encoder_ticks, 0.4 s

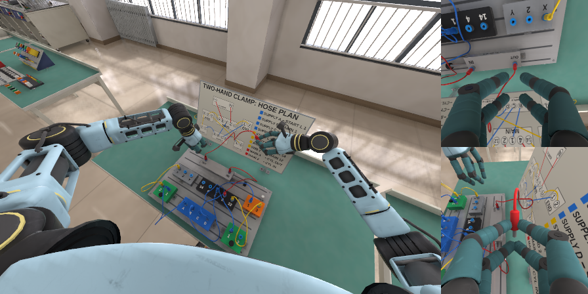R joints 26 38 -33 100 77 -58 50, 530 -85 277, 32 73 -60, 92 -40 0, 5, tips 19 -10 130, 19 11 130, -19 5 130, -19 -5 130. L joints 65 50 -82 99 68 -71 -68, 507 197 212, 16 -9 -98, 47 89 -1, 14, tips 18 15 131, 19 -15 131, -19 -15 131, -19 15 131. Torso joints 888. Base. Camera 126 14 767, 58 11 -81, 18 -98 0
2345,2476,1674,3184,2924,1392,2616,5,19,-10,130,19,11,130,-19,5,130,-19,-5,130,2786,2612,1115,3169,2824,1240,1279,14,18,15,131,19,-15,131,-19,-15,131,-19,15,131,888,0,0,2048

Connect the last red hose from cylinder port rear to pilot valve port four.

2352,2472,1667,3189,2914,1385,2626,0,19,6,122,20,-16,114,-19,-18,115,-19,19,114,2841,2544,1157,3157,2892,1043,1782,15,18,15,131,19,-15,131,-19,-16,131,-19,16,131,888,0,0,2048
